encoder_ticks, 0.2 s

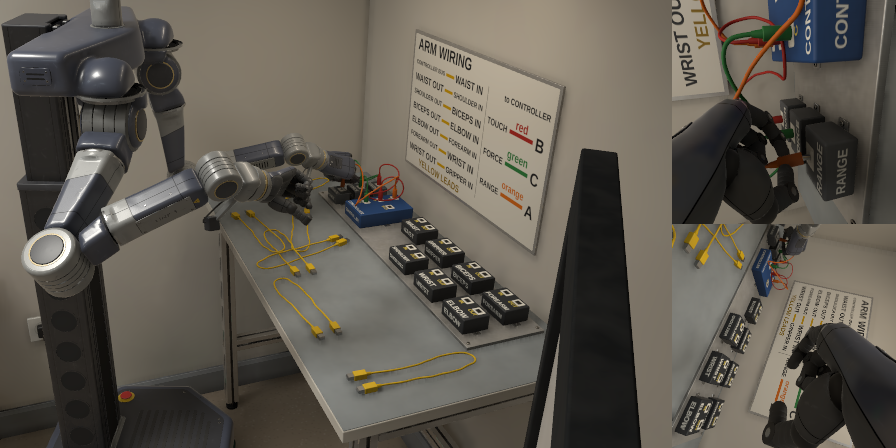R joints 96 58 -84 122 91 -51 -97, 460 -237 1053, 85 0 -53, 0 100 0, 23, tips 16 20 106, 16 74 107, 7 43 74, -10 40 66, -22 39 60. L joints 18 13 -7 88 -28 -45 -27, 558 410 862, 16 75 -64, -98 17 -6, 1, tips 17 -34 107, 20 -55 109, 7 -45 63, -10 -43 55, -23 -42 51. Torso joints 601. Base. Camera 442 -1502 1637, 4 90 -43, 100 -3 3
3135,2703,1097,3431,3079,1469,948,23,16,20,106,16,74,107,7,43,74,-10,40,66,-22,39,60,2258,2199,1967,3045,1734,1533,1736,1,17,-34,107,20,-55,109,7,-45,63,-10,-43,55,-23,-42,51,601,0,0,2048

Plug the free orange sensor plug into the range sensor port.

3134,2703,1098,3430,3079,1469,949,24,16,20,106,16,74,108,7,43,74,-10,40,66,-22,39,60,2252,2191,1965,3048,1725,1530,1747,0,20,-49,98,22,-40,99,7,-45,63,-10,-43,56,-22,-42,51,601,0,0,2048
